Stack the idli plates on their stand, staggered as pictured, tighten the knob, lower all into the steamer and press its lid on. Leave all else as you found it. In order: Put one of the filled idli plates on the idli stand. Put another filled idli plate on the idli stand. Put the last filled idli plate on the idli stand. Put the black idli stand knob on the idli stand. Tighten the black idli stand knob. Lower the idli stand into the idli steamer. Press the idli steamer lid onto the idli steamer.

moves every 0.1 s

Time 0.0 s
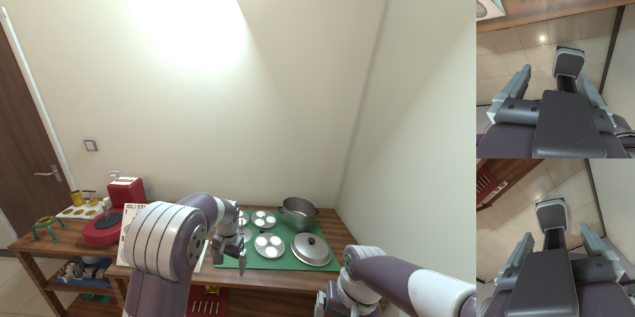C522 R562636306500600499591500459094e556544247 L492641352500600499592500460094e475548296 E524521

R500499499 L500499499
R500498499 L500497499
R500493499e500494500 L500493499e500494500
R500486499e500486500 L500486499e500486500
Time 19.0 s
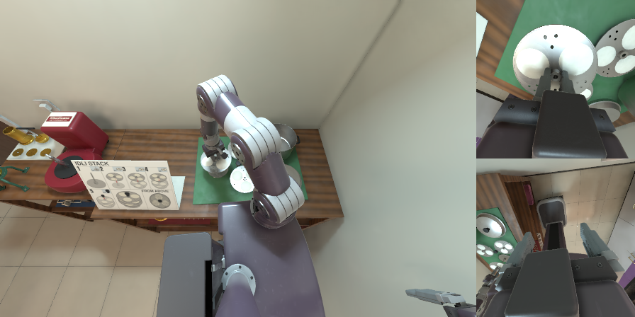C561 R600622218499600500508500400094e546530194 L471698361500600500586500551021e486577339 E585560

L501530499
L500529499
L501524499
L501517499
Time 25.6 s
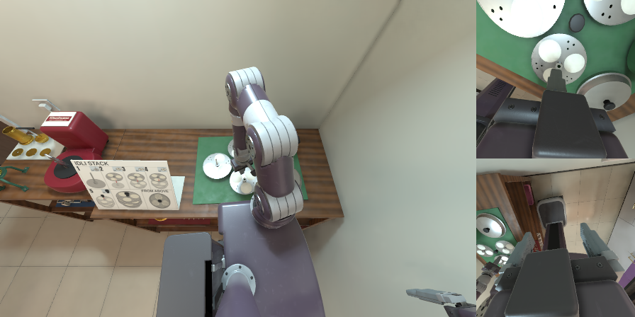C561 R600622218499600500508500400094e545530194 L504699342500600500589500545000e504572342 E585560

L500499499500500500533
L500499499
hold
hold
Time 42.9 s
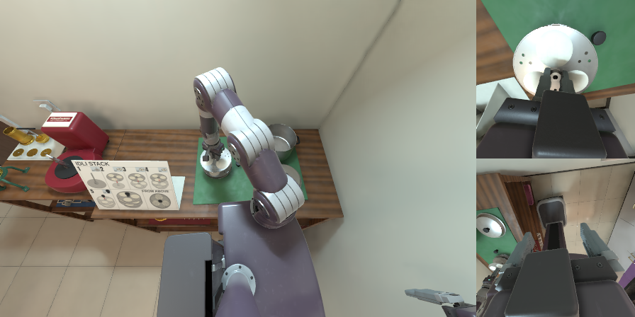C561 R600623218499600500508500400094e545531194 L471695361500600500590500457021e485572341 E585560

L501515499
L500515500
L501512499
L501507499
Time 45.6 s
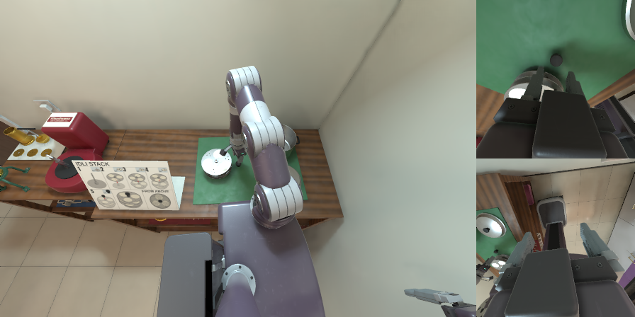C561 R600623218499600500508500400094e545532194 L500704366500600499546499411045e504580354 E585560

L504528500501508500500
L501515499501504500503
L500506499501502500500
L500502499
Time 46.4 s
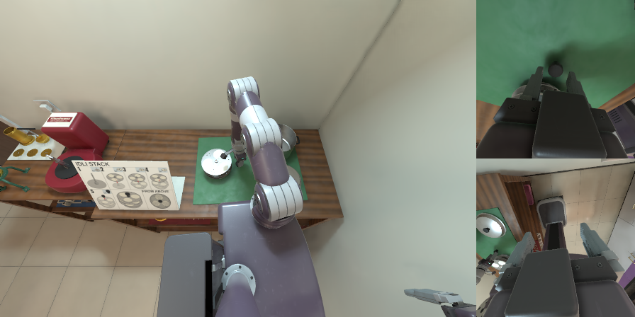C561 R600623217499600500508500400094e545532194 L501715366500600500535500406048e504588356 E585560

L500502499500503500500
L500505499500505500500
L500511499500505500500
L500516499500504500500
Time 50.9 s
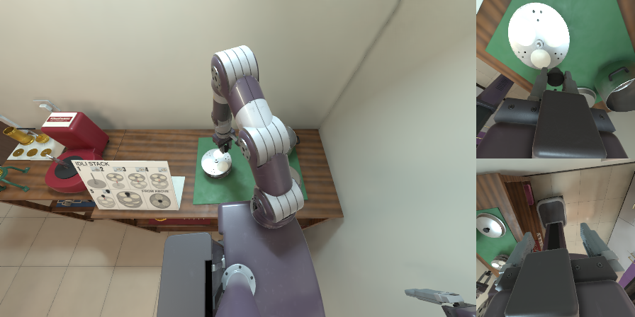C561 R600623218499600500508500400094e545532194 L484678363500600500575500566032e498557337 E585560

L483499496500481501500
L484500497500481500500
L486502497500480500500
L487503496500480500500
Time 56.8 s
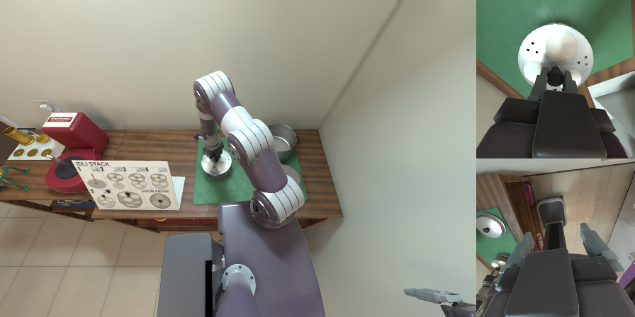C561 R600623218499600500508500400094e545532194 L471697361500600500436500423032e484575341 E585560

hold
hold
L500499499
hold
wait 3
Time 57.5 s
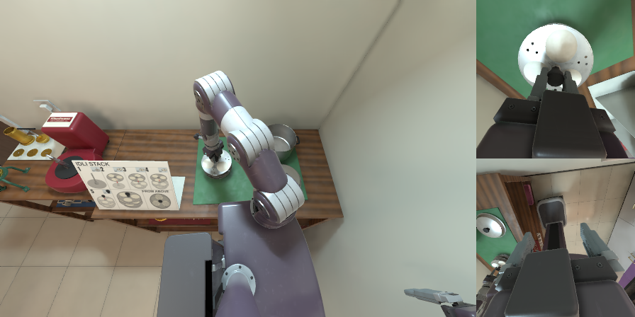C561 R600623218499600500508500400094e545532194 L471697361501600500436500423032e484575341 E585560

hold
hold
hold
L501499499500500500512
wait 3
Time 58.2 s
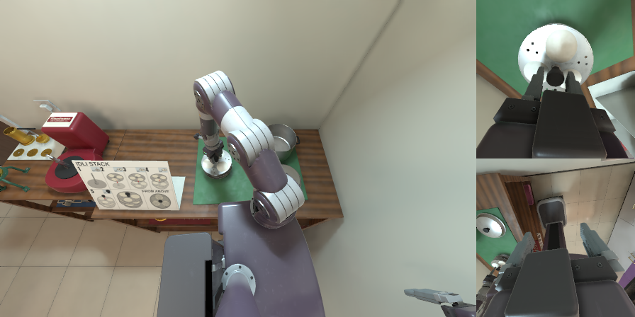C561 R600623218499600500508500400094e545532194 L471697361501600500436500423044e485575341 E585560

L500499499500495500500
L500500499500475500500
L501501499500455500500
L501500499500445501500
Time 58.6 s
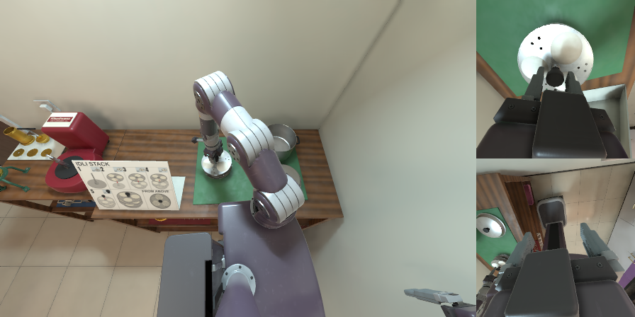C561 R600623218499600500508500400094e545532194 L471698361501600500465500406044e484575341 E585560

L501499499500443501500
L501499499501443500500
L500499499501444500500
L500499499500444500500
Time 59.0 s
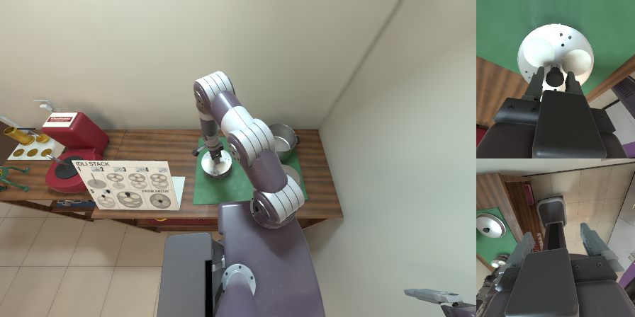C561 R600623218499600500508500400094e545532194 L471698361500600500537500407044e485575341 E585560

L501499499500444499500
L501499499500444499500
L500499499500443500500
L500499500500443500500
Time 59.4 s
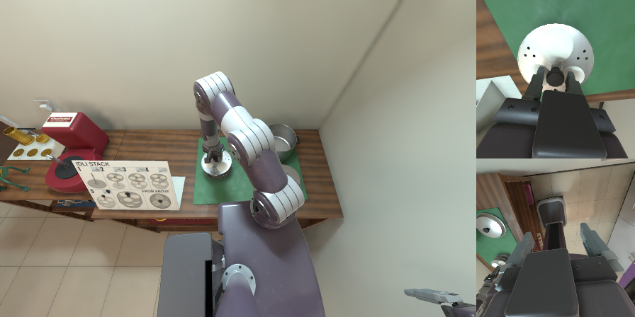C561 R600623218499600500508500400094e545532194 L471698361500600500597500475044e485575341 E585560

L501499500500444500500
L501499499500444500500
L501499499501444500500
L501499499501443500500
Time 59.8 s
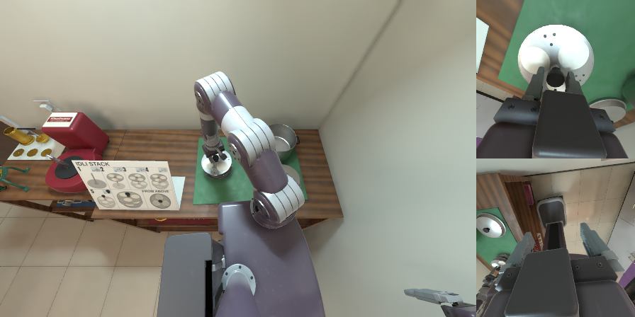C561 R600623218499600500508500400094e545532194 L471698361500600500584500555044e485575341 E585560

L501499499500443500500
L501499499500444499500
L501499499501444500500
L500499499501444500500
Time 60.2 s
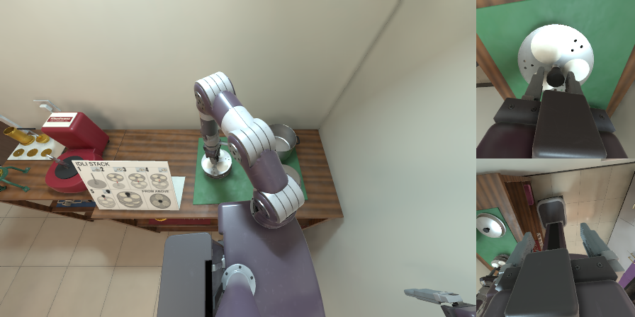C561 R600623218499600500508500400094e545532194 L471698361500600500515500599044e485575341 E585560

L500499499500444500500
L501499499500444500500
L501499499500444500500
L501499499501443500500
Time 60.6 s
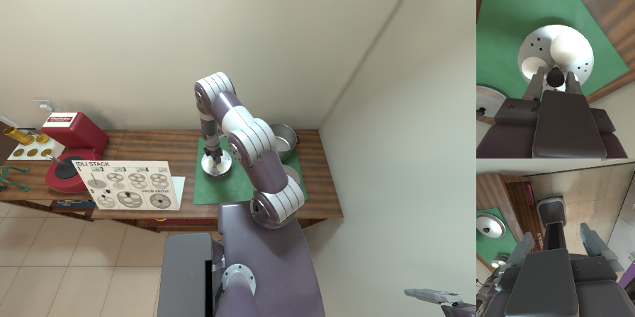C561 R600623218499600500508500400094e545532194 L471698361500600499446500584044e485575341 E585560

L501499499501443500500
L501499499501444500500
Re500501500 L500499499500445500500e498499503
L500499499500448500500
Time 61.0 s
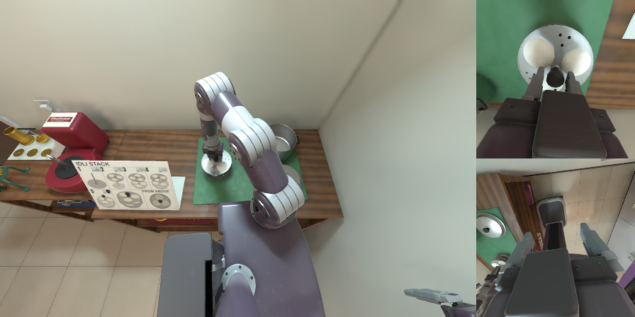C561 R600623218499600500508500400094e545533194 L471698361500600500400500506044e485575341 E585560

L501499500500457500500
L501499499500475500500
L501499499
hold
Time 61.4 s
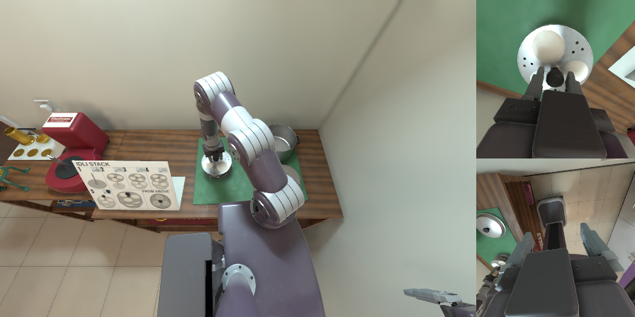C561 R600623218499600500508500400094e545533194 L471698361500600499406500466044e485575341 E585560

L501499499501500500460
L501499499501500500460
L500499499500500500466
hold
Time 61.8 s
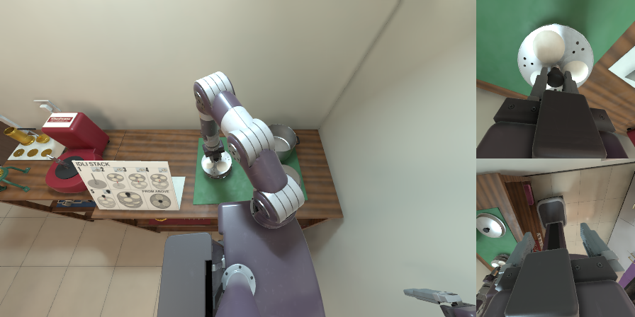C561 R600623218499600500508500400094e545533194 L471698361500600500406500466032e485575341 E585560

L500499499500506500500
L500499499500526500500
L500499499500545500500
L501499499500554501500
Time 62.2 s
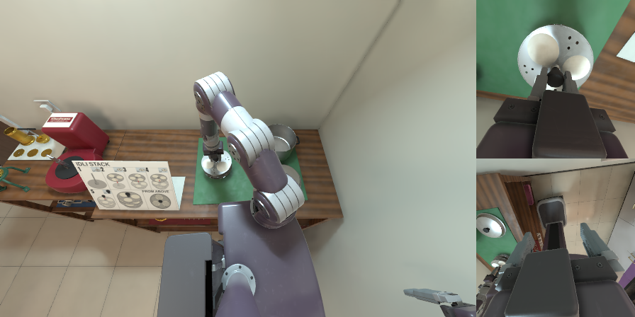C561 R600623218499600500508500400094e545533194 L471698361500600500400500500032e484575341 E585560

L501499499500556501500
L501499499500557500500
L501499499500557500500
L501499499500556501500
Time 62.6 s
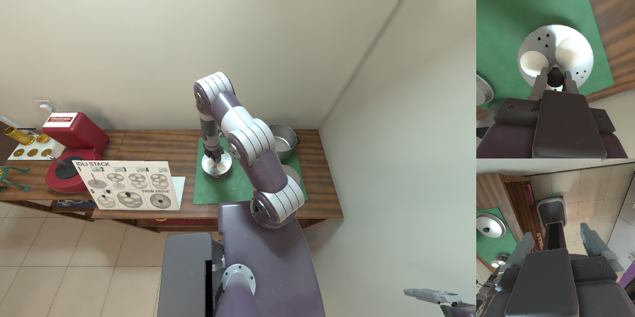C561 R600623217500600500508500400094e545533194 L471698361500600500433500574032e485575341 E585560

L501499499500556501500
L501499499500557500500
L501499499500557500500
L501499499500556500500
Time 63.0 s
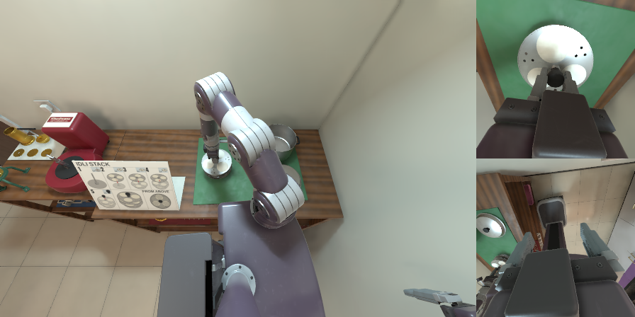C561 R600623217500600500508500400094e545533193 L471698361500600500510500599032e485575341 E585560

L501499498500556500500
L501499498500556500500
L501499498500557501500
L501499499500557501500
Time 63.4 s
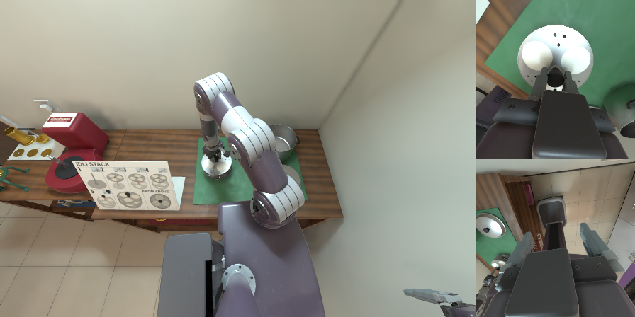C561 R600623217499600500508500400094e545533193 L471698361500600500574500568032e485575340 E585560

L501499499499556500500
L500499498499556501500
L500499498500557501500
L500499498500557501500
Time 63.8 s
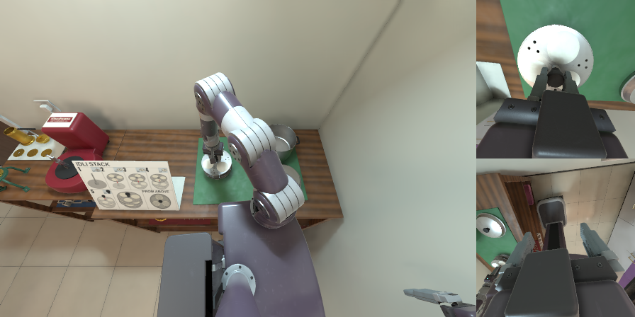C561 R600623217499600500508500400094e545533193 L471698361501600500598499480032e485576340 E585560

L500499499500556501500
L500499499500556501500
L500499499500557501500
L500499499500557501500
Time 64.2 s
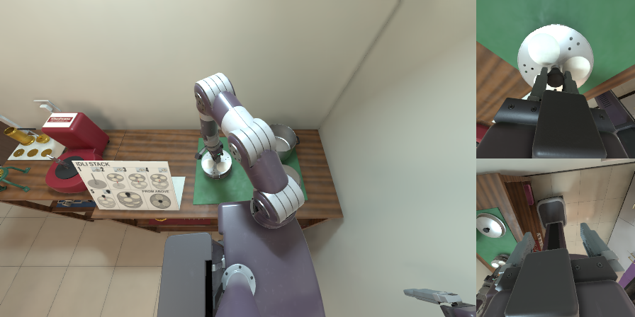C561 R600623217499600500508500400094e545533194 L471698361501600500551499414032e485576340 E585560

L500499499500556501500
L500499499501556501500
L500499499501555500500
Re500501500 L500499500500552500500e497499503
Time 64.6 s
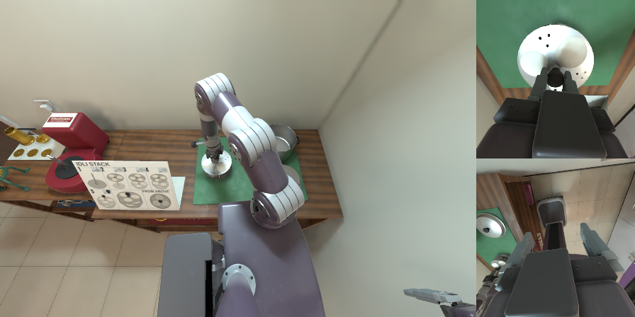C561 R600623218499600500508500400094e545533194 L471698361500600500472500404032e485576340 E585560

L500499500500544500500
L500499500501525500500
L500499499
L500499499500501500500
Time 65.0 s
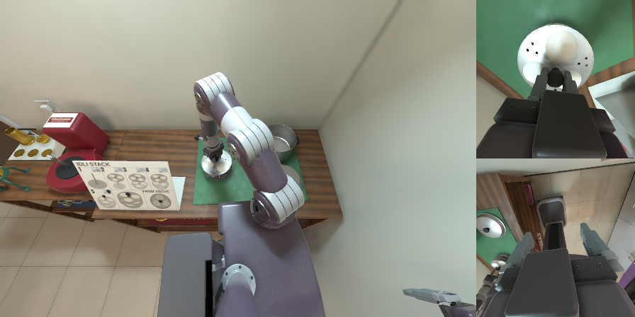C561 R600624218499600500508500400094e545533194 L471699361500600500436500423032e484576341 E585560

L500499499500500500500
hold
L500499499500500500512
hold
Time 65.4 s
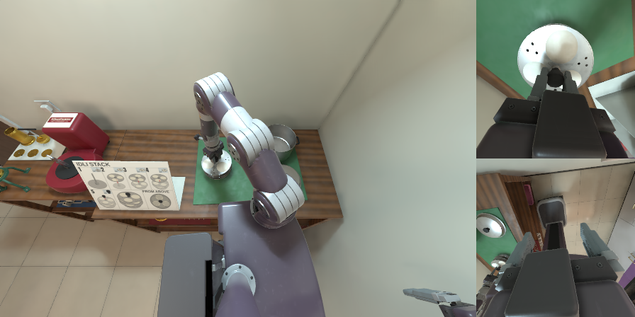C561 R600624218499600500508500400094e545533194 L471699361500600500435500424036e484576341 E585560

hold
hold
L501500499501494500500
L501499499501474500500
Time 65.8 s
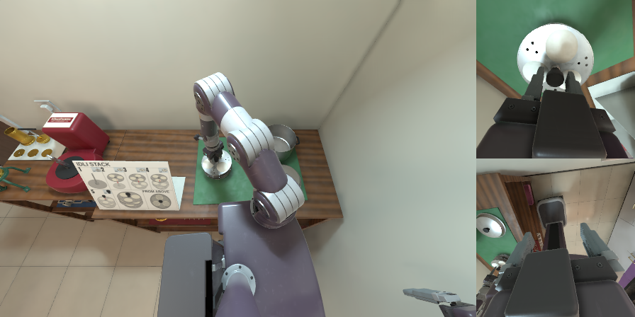C561 R600624218499600500508500400094e545533194 L471699361501600500438500422044e484576341 E585560

L501499499500455500500
L501499499500446500500
L501499499500444500500
L501499499500443500500
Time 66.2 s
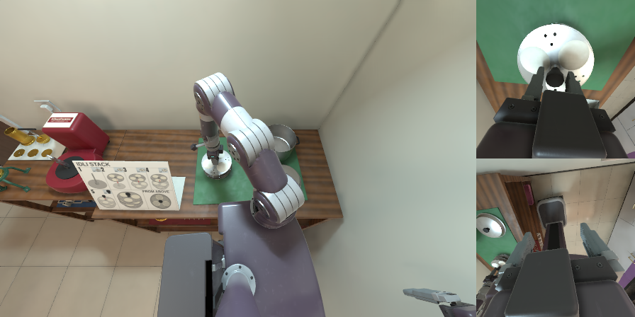C561 R600624218499600500508500400094e545533194 L471699361500600500506500400044e484576341 E585560

L501499500500443500500
L501499500500444500500
L500499499500444500500
L500499499500444499500
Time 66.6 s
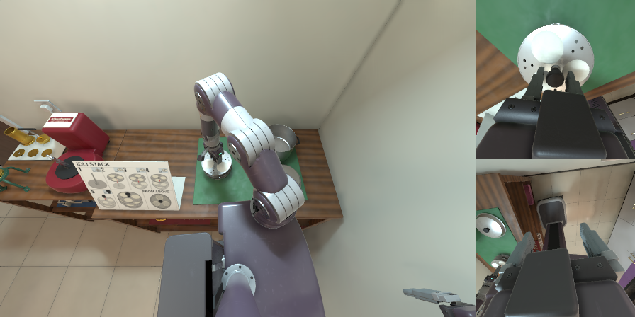C561 R600624218499600500508500400094e545533194 L471699361500600500578500438044e485576341 E585560

L501499499501443499500
L501499499500443500500
L500499499500444500500
L500499499500444500500
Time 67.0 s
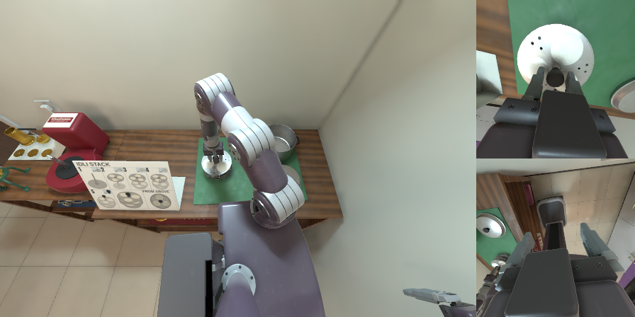C561 R600624218499600500508500400094e545533194 L471699361500600500599500516044e485576341 E585560

L501499499500444500500
L501499499500444500500
L501499499501444500500
L501499499501443500500
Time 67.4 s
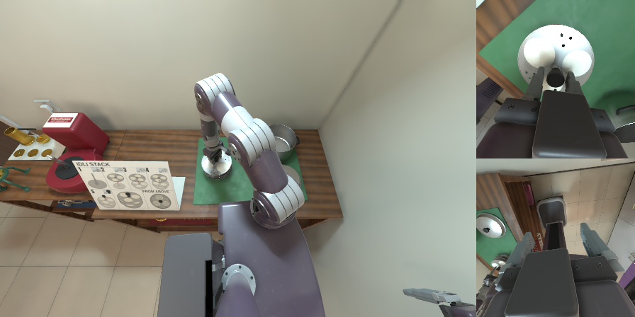C561 R600624218499600500508500400094e545533194 L471699361500600499563501578044e485576341 E585560

L501499499500443500500
L501499499500444500500
L501499500501444500500
L500499500501444500500
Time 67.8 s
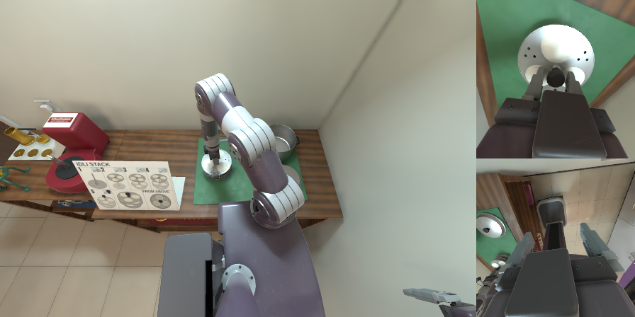C561 R600624218499600500508500400094e545533194 L471699361500600499485501599044e485576341 E585560

L500499499501443500500
L501499499501443500500
L501499499500444500500
L501498499500444499500
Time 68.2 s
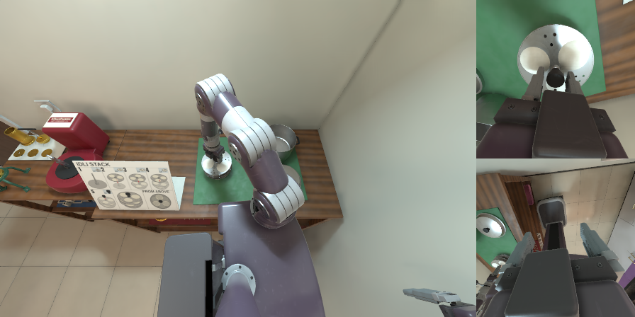C561 R600624218499600500508500400094e545533194 L471699361500600500411500546044e485576341 E585560

L501499499501445500500
L500499499500449500500
L501499499500457500500
L501499499500474500500
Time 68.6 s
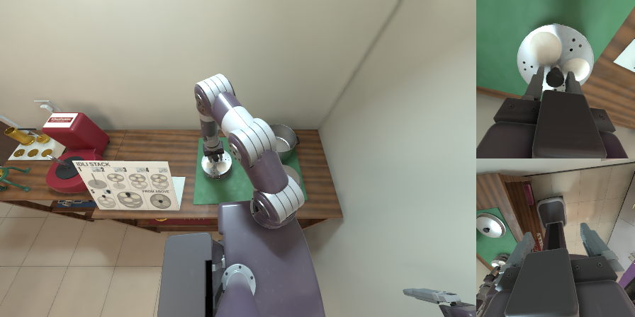C561 R600624218499600500508500400094e545533194 L471699361500600500402500480044e485576340 E585560

hold
hold
L500499499500501500460
L500499499500500500460
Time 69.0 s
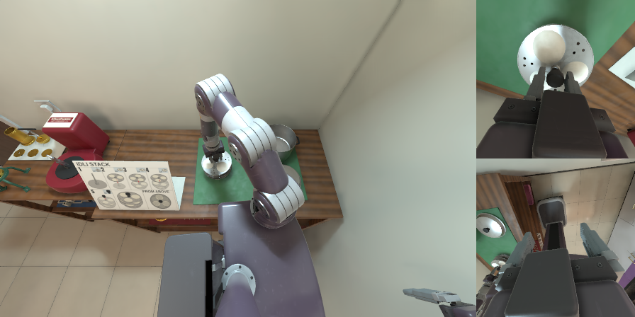C561 R600624218499600500508500400094e545533194 L471699361500600500406500466040e485576340 E585560

L501499499500500500467
hold
L500499499500506500500
L500499499500526500500
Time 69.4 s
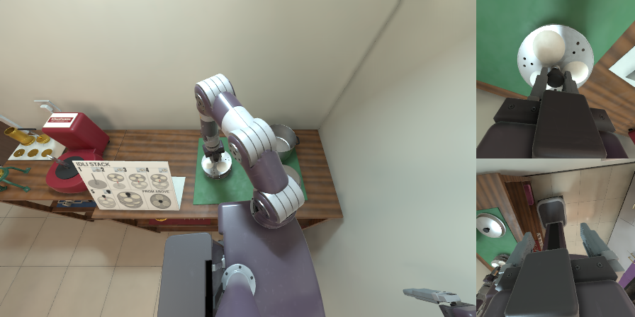C561 R600624218499600500508500400094e545533194 L471699361500600500405500469032e485576340 E585560

L501499499500545500500
L501499499500554500500
L501499499500556500500
L501499499500557501500
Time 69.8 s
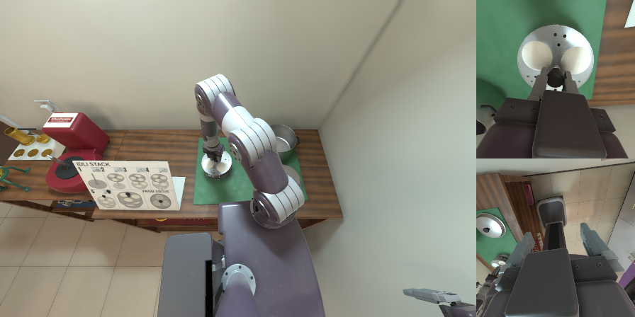C561 R600624218500600500508500400094e545533194 L471699361500600500409501540032e485576340 E585560

L501499499500557501500
L501499499500556500500
L501499499500556500500
L501499499500557500500
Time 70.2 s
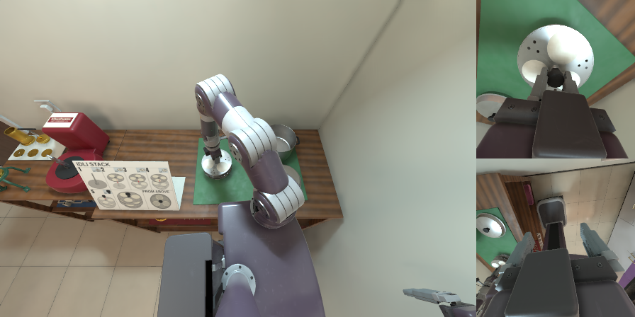C561 R600624217500600500508500400094e545533193 L471699361500600500468500595032e485576340 E585560

L501499499500557500500
L501499499500556500500
L501499499500556500500
L501499499500556500500
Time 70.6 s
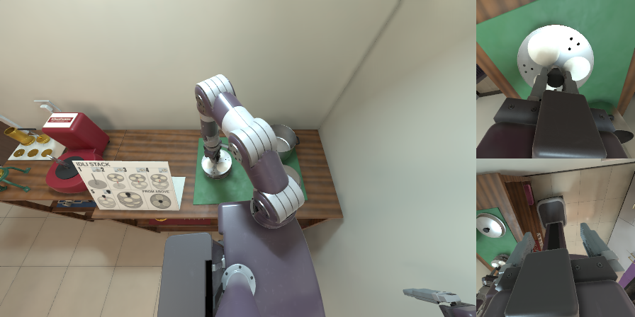C561 R600624217499600500508500400094e545533193 L471699361500600500549500587032e485577340 E585560

L501499499500557501500
L501499498500557501500
L501499498500556500500
L501499498500556501500
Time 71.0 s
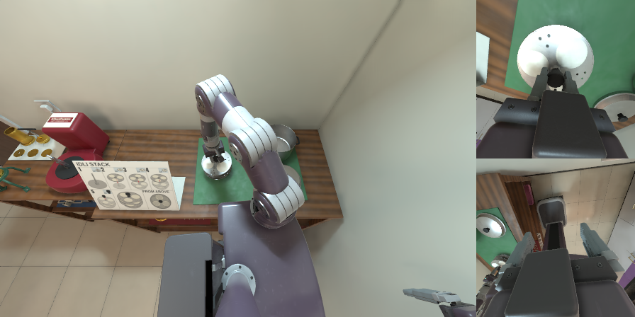C561 R600624217499600500508500400094e545533193 L471699361500600500598500522032e485577340 E585560

L501499498500557501500
L500499498499557501500
L500499499499556501500
L500499499500556501500
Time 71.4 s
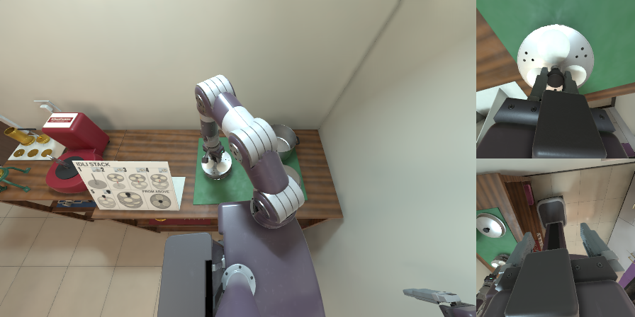C561 R600624217499600500508500400094e545533193 L471699361500600500582500443032e485577340 E585560

L500499499500557501500
L500499499500557501500
L500499499500556501500
L500499499500556500500
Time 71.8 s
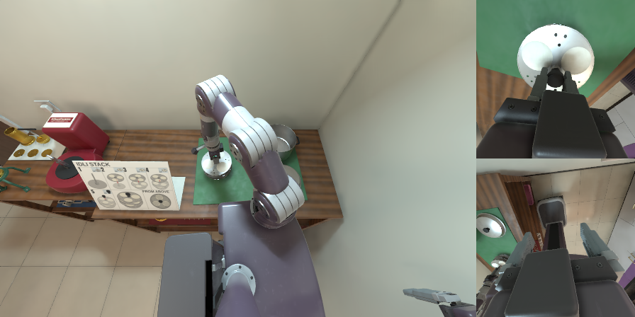C561 R600624218499600500508500400094e545533194 L471699361500600500512500401032e485577340 E585560

L500499499500555500500
L500499499500551500500
L500499500500543500500
L500499500500525500500
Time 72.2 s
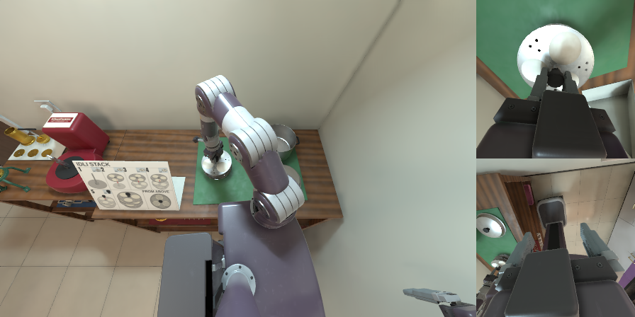C561 R600624218499600500508500400094e545533194 L471699361500600500448500415032e485577340 E585560

L500499500501509500500
hold
hold
L500499500501500500512
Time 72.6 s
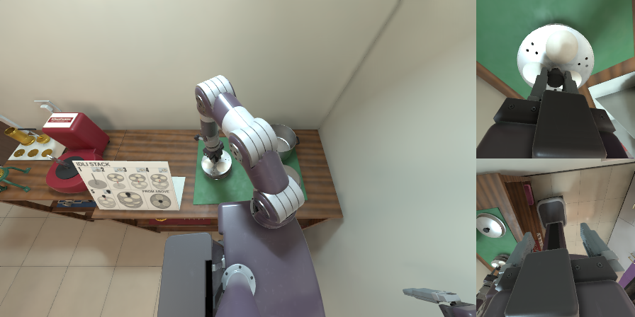C561 R600624218499600500508500400094e545533194 L471699361501600500436500423032e485577340 E585560

hold
hold
hold
L501499498500494500500
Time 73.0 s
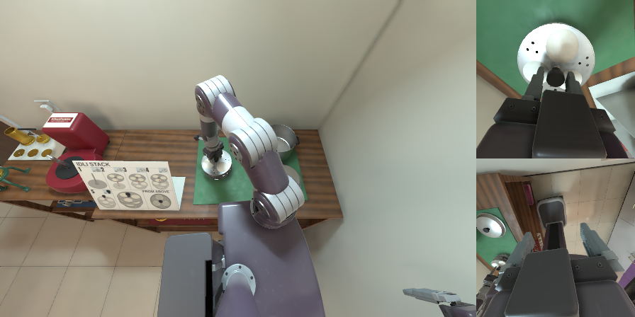C561 R600624218499600500508500400094e545533193 L471699361501600500436501424044e485577340 E585560

L501499498500474500500
L501499499500455500500
L501499499500446500500
L501499499500444500500
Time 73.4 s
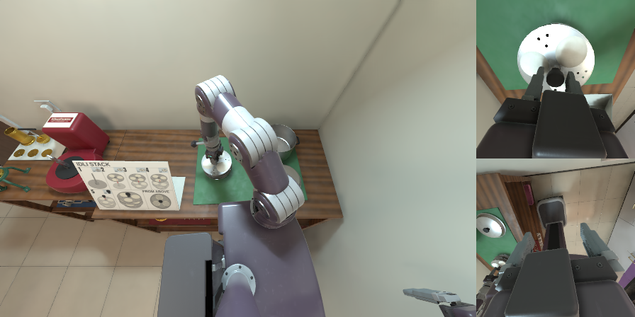C561 R600624218499600500508500400094e545533194 L471699361500600500486500401044e485577340 E585560

L501499499500443500500
L501499500500443500500
L501499499500444500500
L501499499500444500500
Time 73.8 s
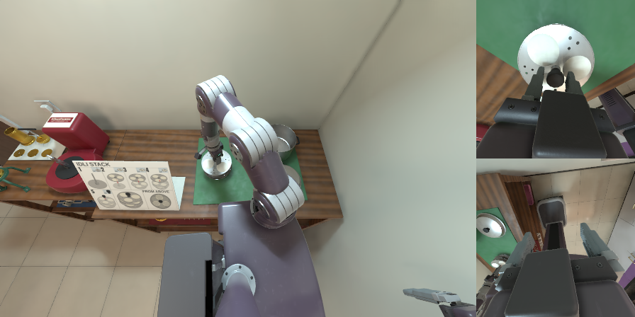C561 R600624218499600500508500400094e545533194 L471699361500600500564500423044e486577340 E585560

L500499499500443500500
L500499499501443500500
L501499499501444499500
L501499499500444499500
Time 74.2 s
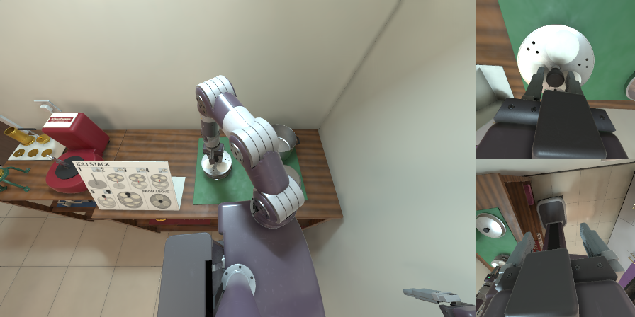C561 R600624218499600500508500400094e545533194 L471699361500600500600500496044e486577340 E585560

L501499499500444500500
L501499499500444500500
L501499499500444500500
L500499499501443500500
